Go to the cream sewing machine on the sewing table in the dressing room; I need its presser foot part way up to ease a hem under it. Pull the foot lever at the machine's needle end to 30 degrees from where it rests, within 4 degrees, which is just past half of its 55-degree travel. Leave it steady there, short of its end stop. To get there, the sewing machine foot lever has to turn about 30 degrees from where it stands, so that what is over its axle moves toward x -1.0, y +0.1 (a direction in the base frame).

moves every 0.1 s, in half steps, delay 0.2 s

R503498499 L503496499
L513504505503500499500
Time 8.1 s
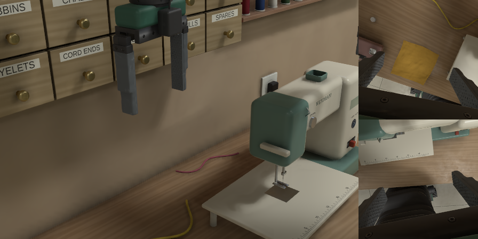C524 R597568486500600500562500579110e664477451 L488570426500600500562500579110e559493394

L532518513504502500500
L554534522508502498500
L575548534513504498500
L587556538515504497500
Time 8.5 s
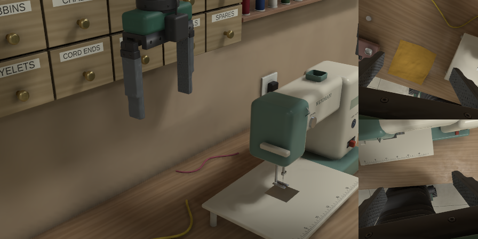C524 R597569485500600500562500579110e664477451 L494574428501600503562497578110e563491393

L587558540515504497500
L586560542516504495500
L585562541519504494500
L584564543519506494500
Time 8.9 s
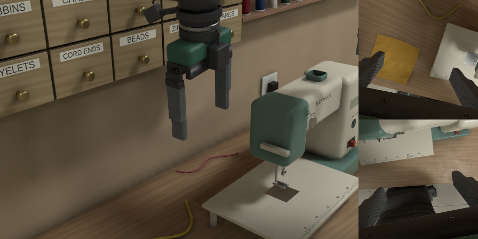C524 R597568485500600500562500579110e664477452 L509586436503599513564488576110e569487391

L581562544521506495500
L578564545522506494500
L576566545524506493500
L571570550529508493500
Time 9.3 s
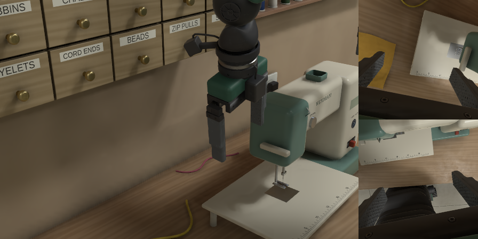C524 R597569486500600500562500579110e664477452 L526600445507596526566476571110e571486391

L565572553532508492500
L548562546529506493500
L529544534525506495500
L514522521518504496500
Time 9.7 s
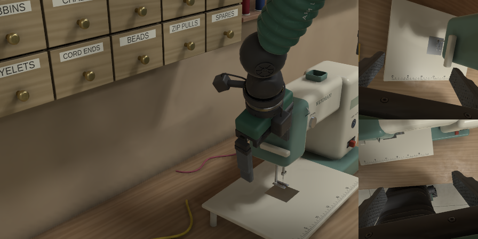C524 R597569486500600500562500579110e664477452 L541615456515589544568459561110e562491389

hold
hold
L502496501
hold
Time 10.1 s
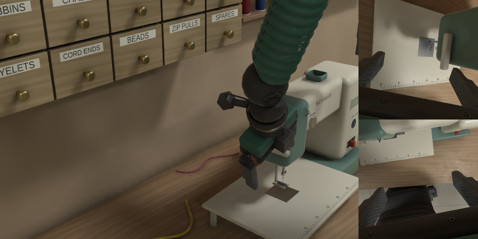C524 R597568485500600500562500579110e664477452 L543620459518584552568452555110e551498384

hold
hold
L503494499
hold
hold
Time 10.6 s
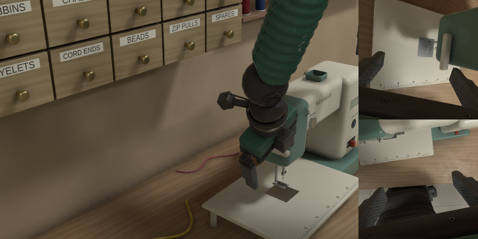C524 R597569486500600500562500579110e664477452 L543620459518584552568452555110e551498384

hold
L506510506
L509522512
L509526512
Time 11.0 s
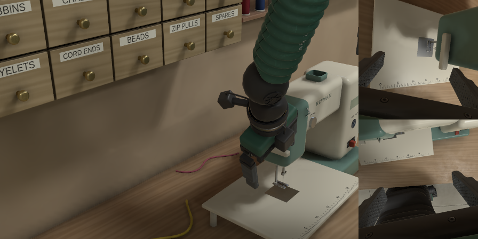C524 R597568486500600500562500579110e664477452 L543620459518584552568452555110e551498384

L505522507
L504520502
L503518499
L503518499
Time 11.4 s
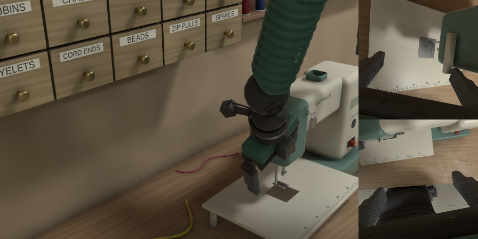C524 R597569486500600500562500579110e664477452 L545626462518584552568452555110e546504385

L502520501
L499518502
L499514502
L499512502
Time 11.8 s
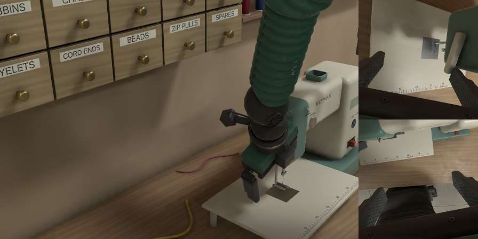C524 R597568485500600500562500579110e664477452 L545631462518584552568451555110e542508385

L499508502
hold
hold
hold
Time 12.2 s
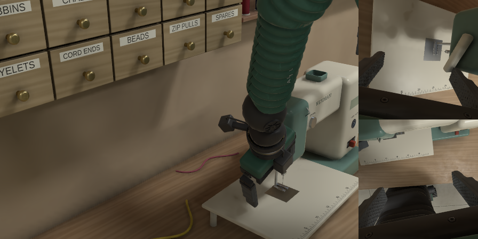C524 R597569485500600500562500579110e664477452 L544633462518584552568451555110e541510386

L503482490
L502464479
L500446462
L501436448
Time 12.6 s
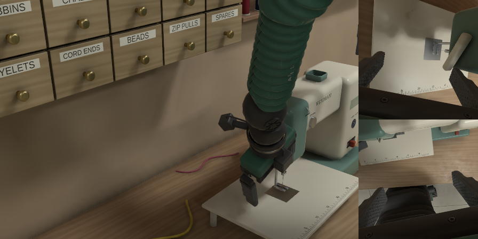C524 R597569486500600500562500579110e664477452 L544630460517584552568452555110e543506384

L498432440
L495436438500502500500
L494448449
L495462463
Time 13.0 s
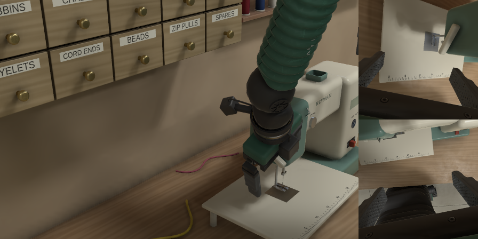C524 R597568485500600500562500579110e664477452 L543616449517584552569452555110e554494376

L500480479
hold
hold
hold
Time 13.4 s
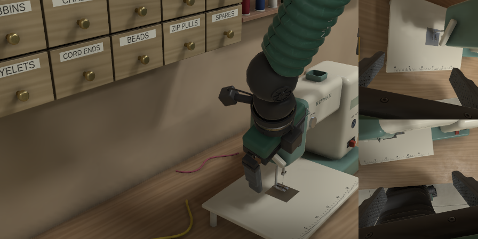C524 R597568485500600500562500579110e664477452 L542612444517584552569452554110e559491374

hold
hold
hold
hold
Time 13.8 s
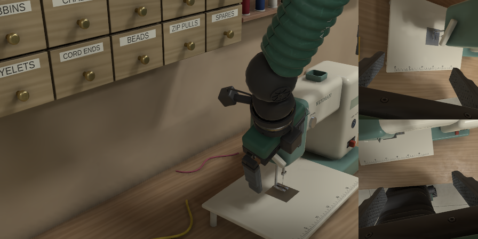C524 R597569485500600500562500579110e664477452 L542612444518584552569452554110e559491374

hold
hold
hold
hold
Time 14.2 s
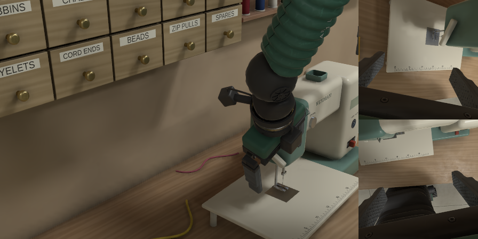C524 R597569485500600500562500579110e664477452 L542612444518584552569452554110e559491374

done
